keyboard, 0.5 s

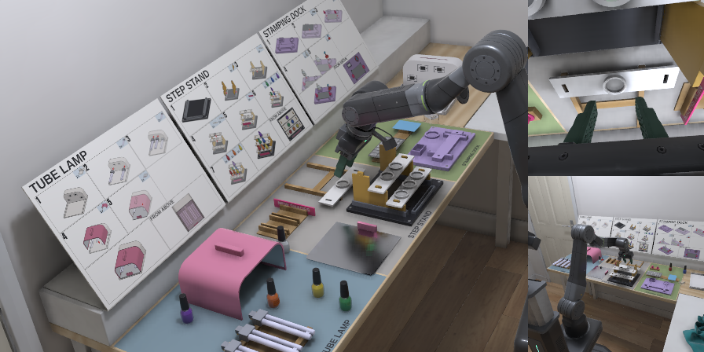R 86 989 1702, -34 92 22, -55 0 -84, 47. Base. Camera 1063, -6 50 86, 99 12 0

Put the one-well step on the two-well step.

> a10 f36 w8 q1
